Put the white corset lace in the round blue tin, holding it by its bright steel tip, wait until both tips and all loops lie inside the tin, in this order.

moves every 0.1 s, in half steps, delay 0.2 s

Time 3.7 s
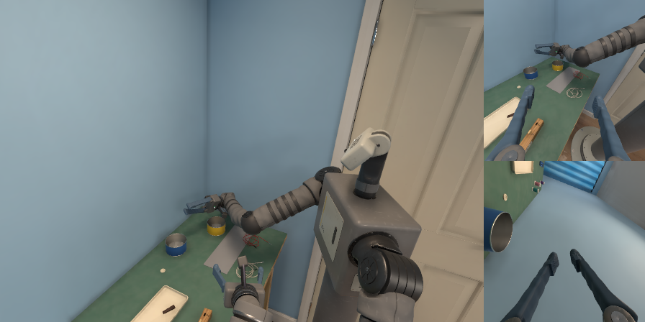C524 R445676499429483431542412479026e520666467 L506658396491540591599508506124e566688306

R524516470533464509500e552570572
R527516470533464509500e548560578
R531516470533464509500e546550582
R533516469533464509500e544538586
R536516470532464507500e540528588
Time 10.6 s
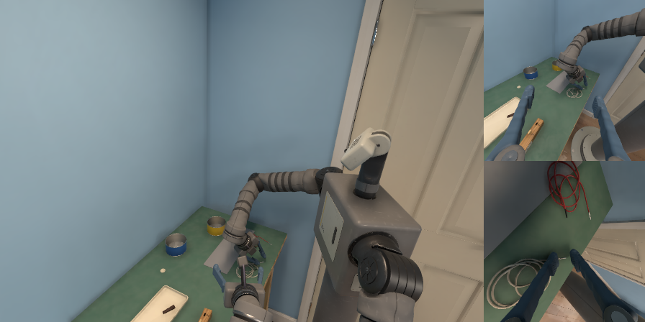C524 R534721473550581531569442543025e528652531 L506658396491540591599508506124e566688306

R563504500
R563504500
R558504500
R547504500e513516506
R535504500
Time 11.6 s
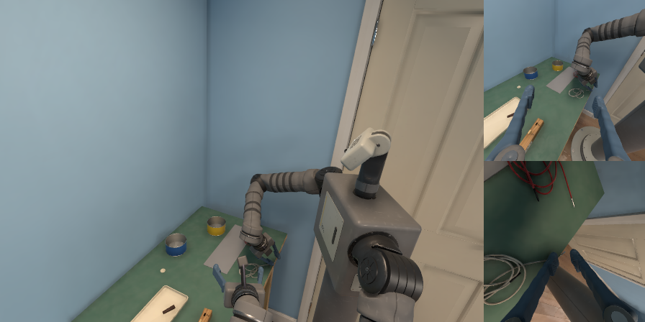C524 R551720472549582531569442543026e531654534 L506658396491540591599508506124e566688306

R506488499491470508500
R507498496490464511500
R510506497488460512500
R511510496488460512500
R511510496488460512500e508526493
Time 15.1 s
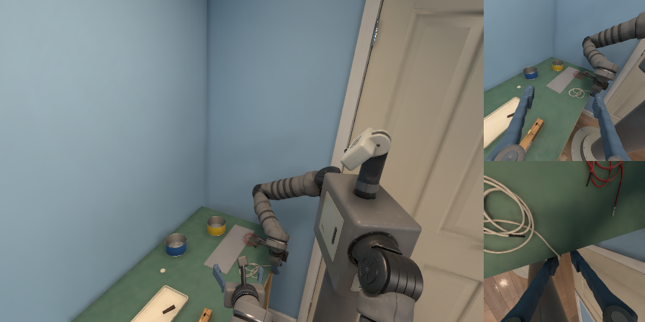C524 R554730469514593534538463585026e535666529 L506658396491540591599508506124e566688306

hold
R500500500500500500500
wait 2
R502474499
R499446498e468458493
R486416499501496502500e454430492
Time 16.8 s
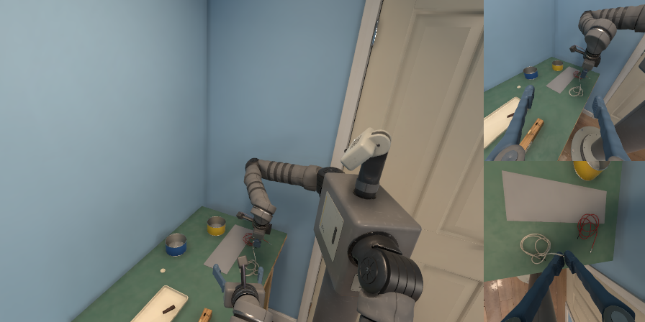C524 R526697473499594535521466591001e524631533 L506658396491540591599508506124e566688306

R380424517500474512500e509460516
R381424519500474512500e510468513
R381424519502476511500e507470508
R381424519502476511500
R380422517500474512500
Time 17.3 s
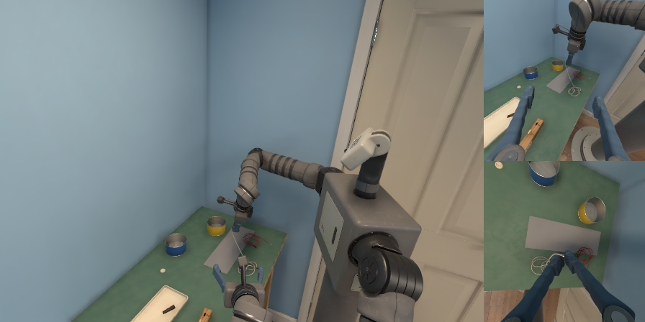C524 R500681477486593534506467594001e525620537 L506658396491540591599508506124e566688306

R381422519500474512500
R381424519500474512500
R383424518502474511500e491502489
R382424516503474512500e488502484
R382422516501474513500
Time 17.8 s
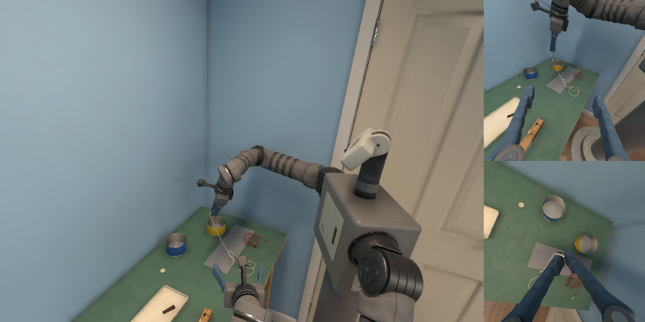C524 R475665481474592530491467594001e526618537 L506658396491540591599508506124e566688306

R385420517501474513500
R395412518504476514500
R411398518510478517500
R435382515518482519500
R457368514523486524500e493436481
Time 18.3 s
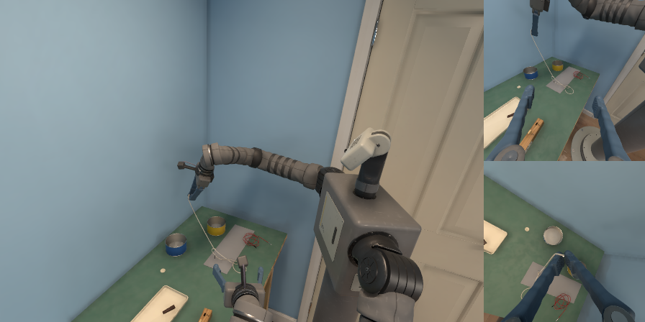C524 R451648484462589525477465591001e522618532 L506658396491540591599508506124e566688306

R471362515526488524500e500426484
R477358516528488523500e504426486
R479358515527488521500e508424486
R478358513527488521500e506430483
R478358513526488524500
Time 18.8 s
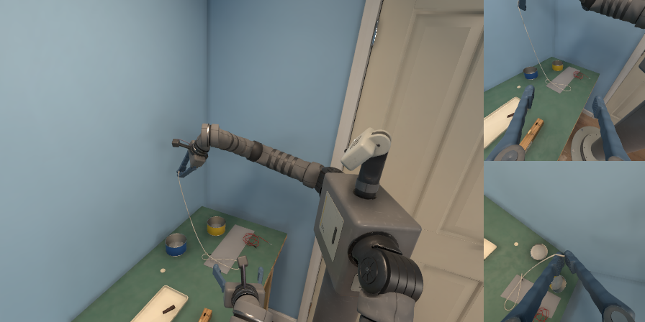C524 R441621488447578533474448581001e520607527 L506658396491540591599508506124e566688306

R479358515526488524500
R479358515528490523500
R479358512528490523500
R478358513528490523500
R478358513528488523500
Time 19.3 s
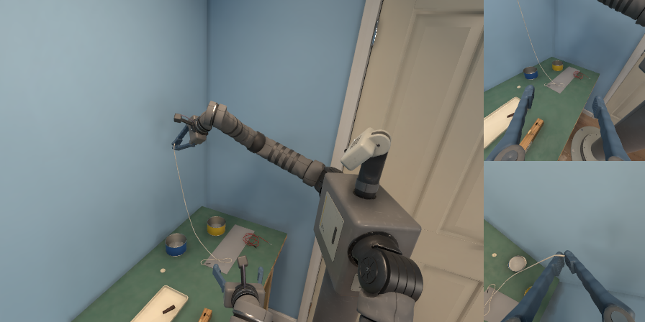C524 R436591491433562541477430567001e521595523 L506658396491540591599508506124e566688306

R480356514526488524500
R481356511527490526500
R487356510526494533500
R490356506527496538500
R495360503524498541500
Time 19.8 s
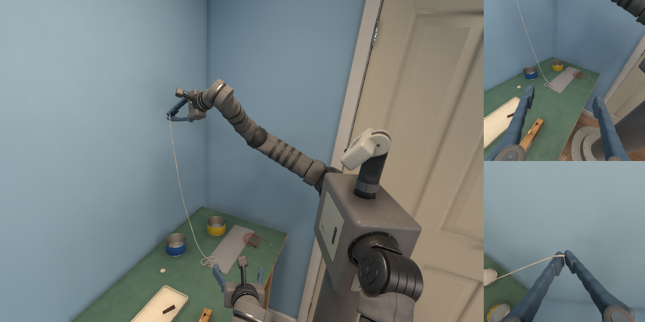C524 R432561494421542545484415551001e521587517 L506658396491540591599508506124e566688306

R497368502523498540500
R497380499521498536500
R499388498519498535500
R499394498518498534500
R499398498517498532500
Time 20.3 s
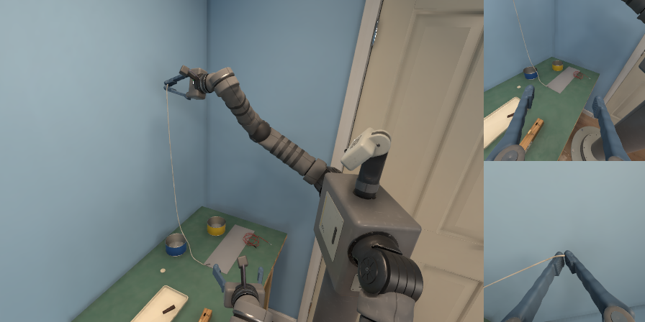C524 R431533495414512549507407535001e524579514 L506658396491540591599508506124e566688306

R500398500518500531500
R500400500518500531500
R500400500517500532500
R500402500516498530500
R501406497515498529500e518470492
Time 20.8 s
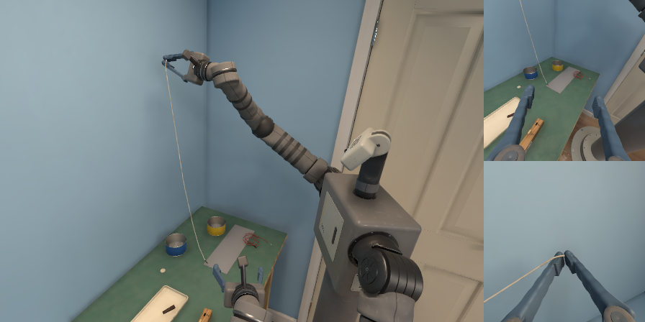C524 R431511495414487549528407524001e527574513 L506658396491540591599508506124e566688306

R501414497515498526500e524462493
R501428497513498522500e522466494
R500444500510498517500
R500466500506498510500
R500482500
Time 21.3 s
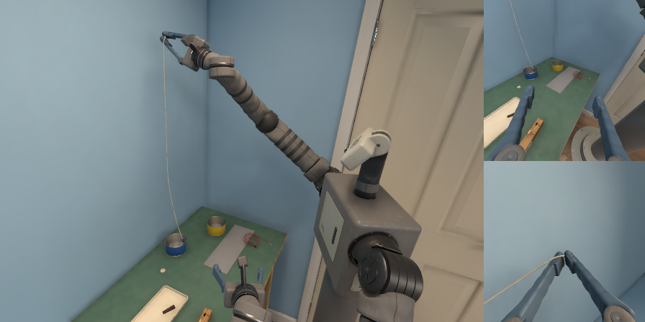C524 R431492494418465546545412514001e530567510 L506658396491540591599508506124e566688306

hold
hold
hold
hold
hold
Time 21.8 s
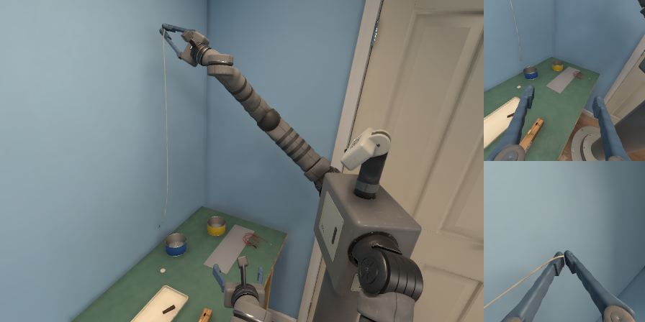C524 R431487494420460544549414512001e531565509 L506658396491540591599508506124e566688306

hold
hold
hold
hold
hold
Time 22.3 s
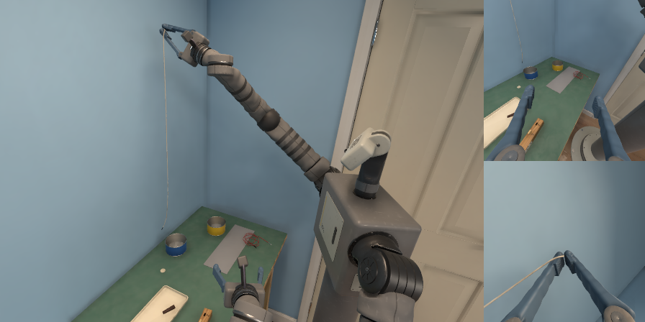C524 R431487494420460544549414512001e531565509 L506658396491540591599508506124e566688306

hold
hold
hold
hold
hold
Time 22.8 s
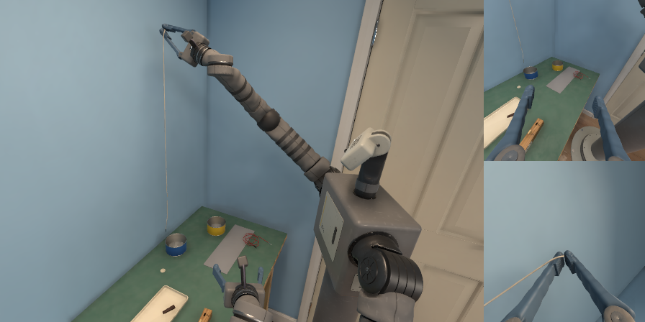C524 R431487494420460544549414512001e531565509 L506658396491540591599508506124e566688306

hold
hold
hold
hold
hold
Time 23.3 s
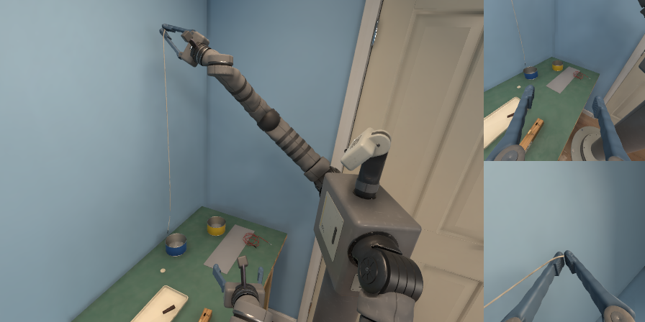C524 R431487494420460544549414512001e531565509 L506658396491540591599508506124e566688306

hold
hold
hold
hold
hold
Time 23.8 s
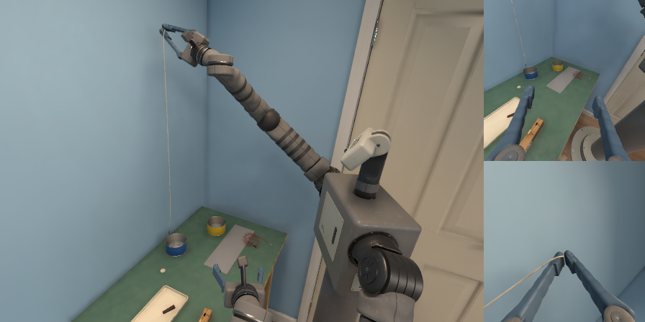C524 R431487494420460544549414512001e531565509 L506658396491540591599508506124e566688306

hold
hold
hold
hold
hold
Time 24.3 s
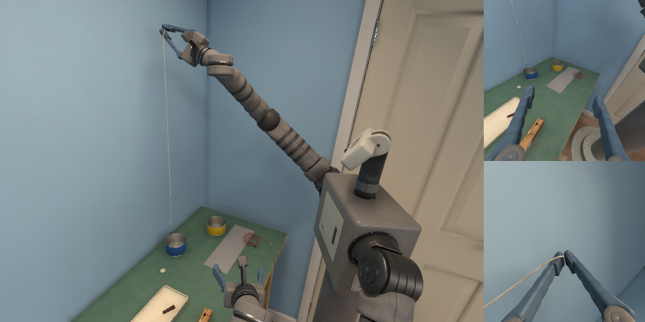C524 R431487494420460544549414512001e531565509 L506658396491540591599508506124e566688306

hold
hold
hold
hold
hold
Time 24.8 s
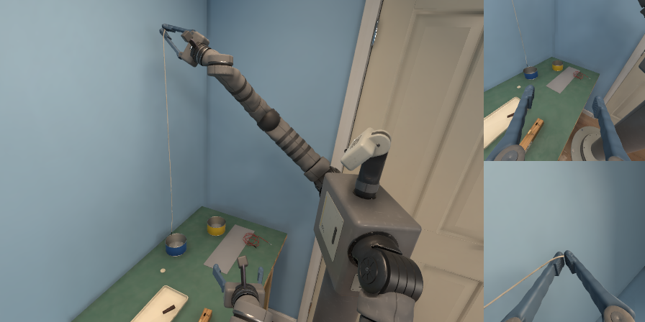C524 R431487494420460544549414512001e531565509 L506658396491540591599508506124e566688306

hold
hold
hold
hold
hold
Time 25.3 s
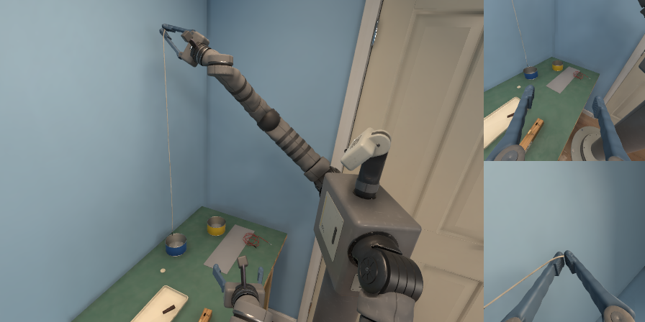C524 R431487494420460544549414512001e531565509 L506658396491540591599508506124e566688306

hold
hold
hold
hold
hold
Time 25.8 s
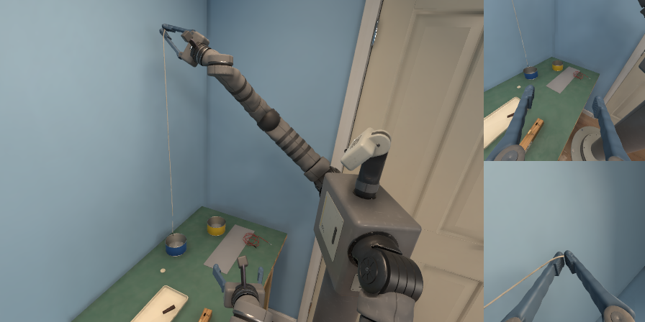C524 R431487494420460544549414512001e531565509 L506658396491540591599508506124e566688306

hold
hold
hold
hold
hold
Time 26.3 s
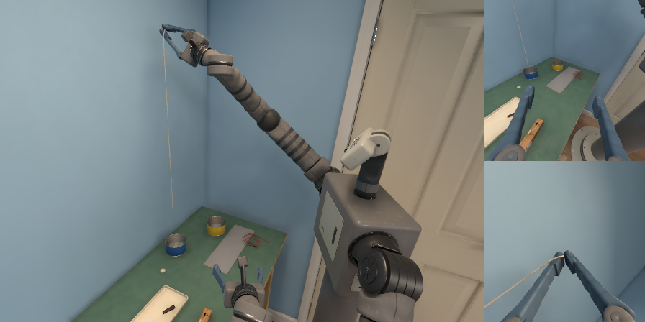C524 R431487494420460544549414512001e531565509 L506658396491540591599508506124e566688306

hold
hold
hold
hold
hold
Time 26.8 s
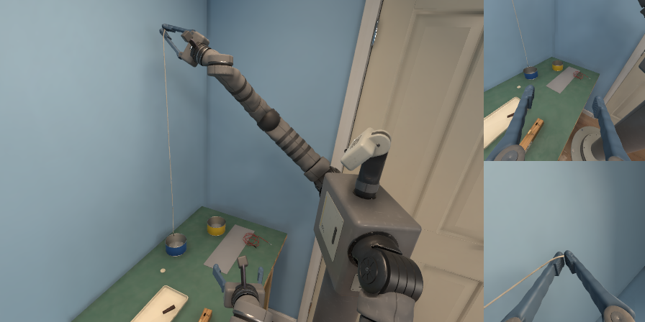C524 R431487494420460544549414512001e531565509 L506658396491540591599508506124e566688306

hold
hold
hold
hold
hold
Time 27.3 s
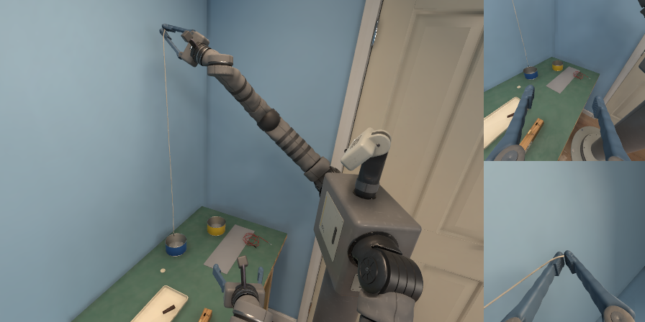C524 R431487494420460544549414512001e531565509 L506658396491540591599508506124e566688306

hold
hold
hold
hold
hold
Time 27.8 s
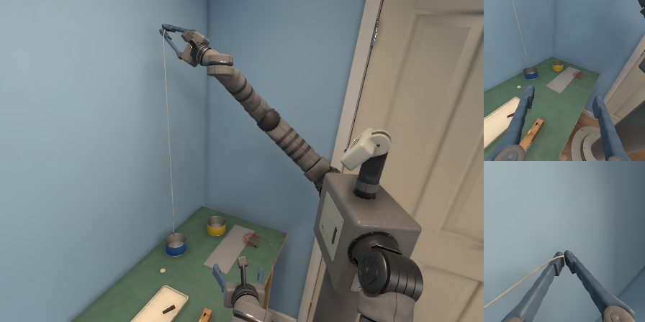C524 R431487494420460544549414512001e531565509 L506658396491540591599508506124e566688306

hold
hold
hold
hold
hold
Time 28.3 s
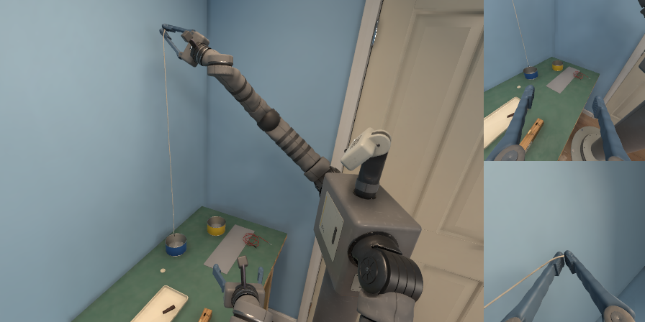C524 R431487494420460544549414512001e531565509 L506658396491540591599508506124e566688306

hold
R500526500496500493500
R500550500492500486500
R498572501488500479500
R500576500487502478500
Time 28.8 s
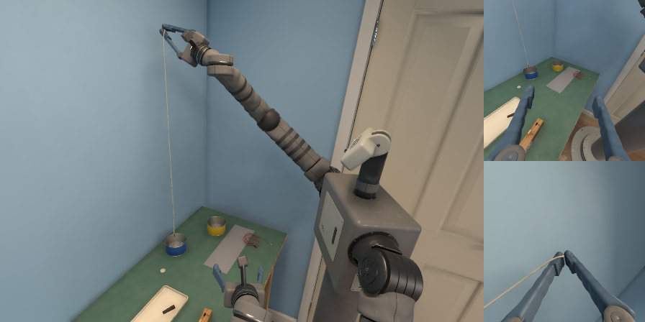C524 R431488494419461544549414512001e531566510 L506658396491540591599508506124e566688306

R500570500488502479500
R500558500490502483500
R498544501492500486500
R500534500496500489500
R500530500497500490500
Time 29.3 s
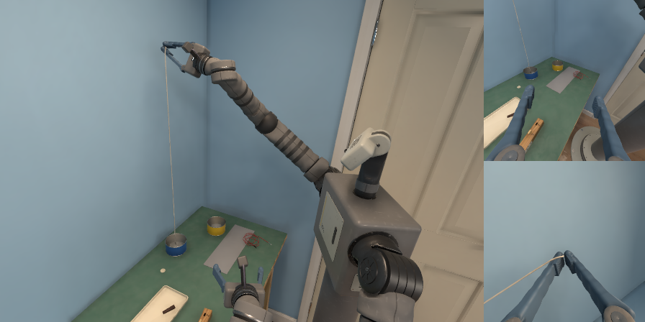C524 R431502495415476547537409519001e529570513 L506658396491540591599508506124e566688306

R500528500495500491500
R500528500495500491500
R498528501495500491500
R500528500495500491500
R500528500495500491500
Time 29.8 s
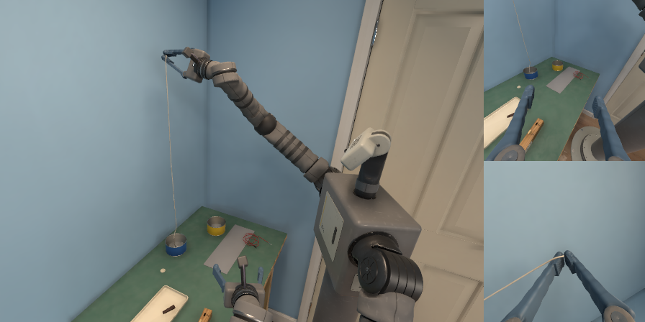C524 R431509495414484548530407523001e529571514 L506658396491540591599508506124e566688306

R500528500495500491500
R498528501495500491500
R498528501495500491500
R500528500495500491500
R500530500495502491500
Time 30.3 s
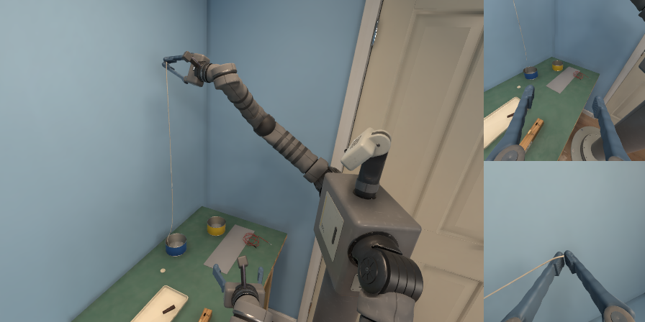C524 R430515495413491548524407526001e528573515 L506658396491540591599508506124e566688306

R500532500494502490500
R500538500493500488500
R500544500493500488500e500506507
R501552502493500483500
R500560500492500482500
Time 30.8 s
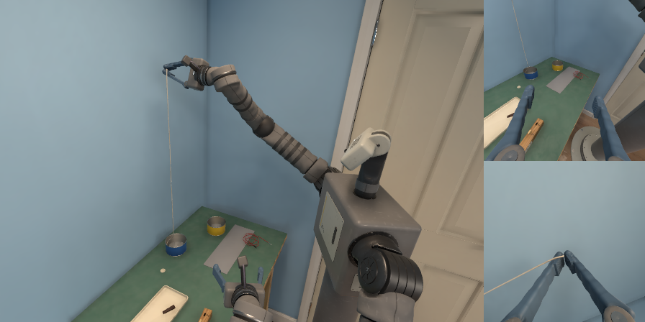C524 R430521494413498549518406530001e527575515 L506658396491540591599508506124e566688306

R501568497490500478500
R502576499487500478500
R500582500486500476500
R500586500485500474500
R500586500487500473500
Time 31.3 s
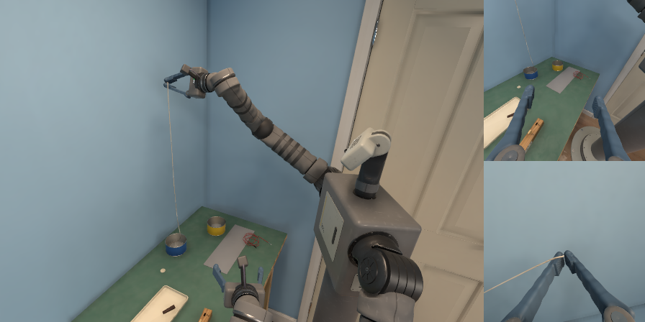C524 R431534494413513548506407536001e526577517 L506658396491540591599508506124e566688306

R502588499487500473500
R502586499487502473500
R502586499485502474500
R502586499485500474500
R502586499485500474500
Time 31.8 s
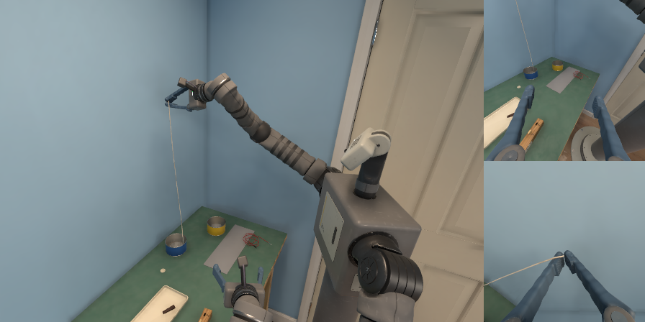C524 R431552494417533546490411545001e524582518 L506658396491540591599508506124e566688306

R503586501487500473500
R502586499488500475500
R503586498488500475500
R503586498486500476500
R503586498485500474500
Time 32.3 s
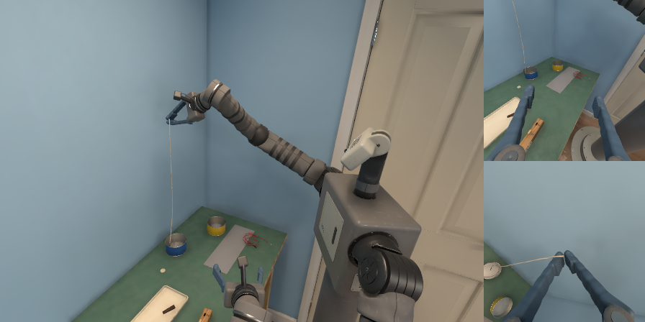C524 R431570494425552542474420553001e523586519 L506658396491540591599508506124e566688306

R502586499485500474500
R502586499487500473500
R502586499488500475500
R503586498488500475500
R503586498486500476500
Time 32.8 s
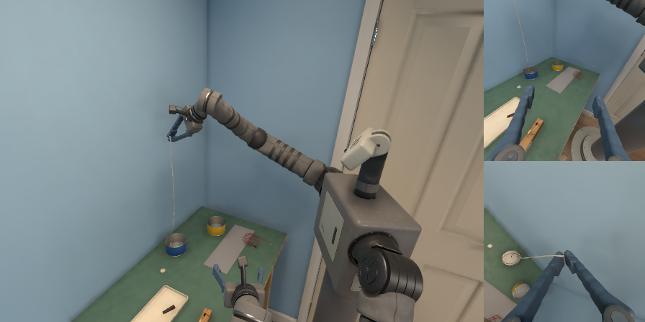C524 R432589494436568535461431561001e521591521 L506658396491540591599508506124e566688306

R504586500486500476500
R503584498486500476500
R503584498489500481500
R502582499493500488500
R502584499496500493500
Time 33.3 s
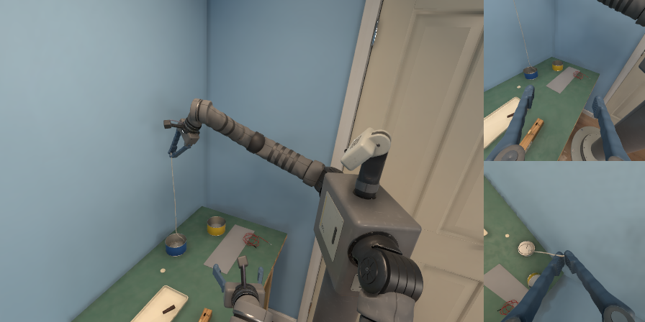C524 R433607494449581528450445567001e520596522 L506658396491540591599508506124e566688306

R500582500
R500584500498500497500
R500584500
R500584500498500497500
R500582500
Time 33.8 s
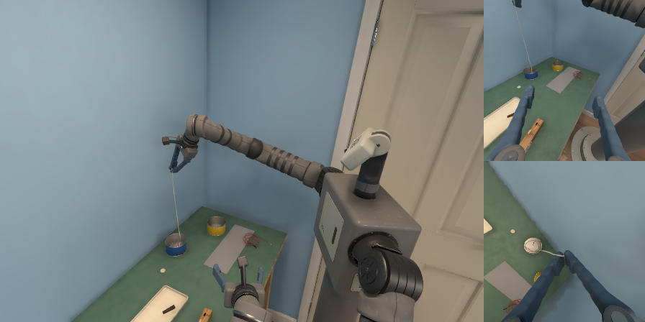C524 R433624493454585525447451569001e520605525 L506658396491540591599508506124e566688306

R500582500
R502582499499500498500
R500584500498500497500
R500582500
R500582500
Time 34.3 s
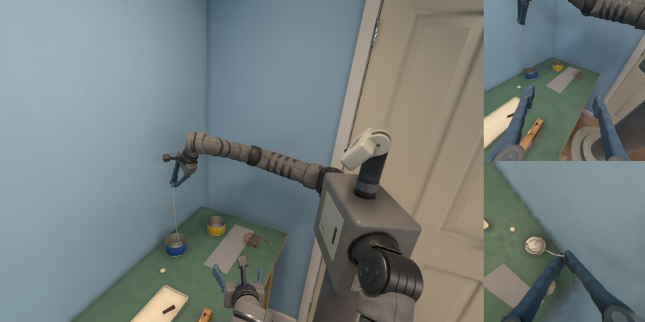C524 R433642493456586525446452569001e520616529 L506658396491540591599508506124e566688306

R502582499499500498500
R500584500
R500584500499500498500
R500584500499498498500
R503582501499498498500
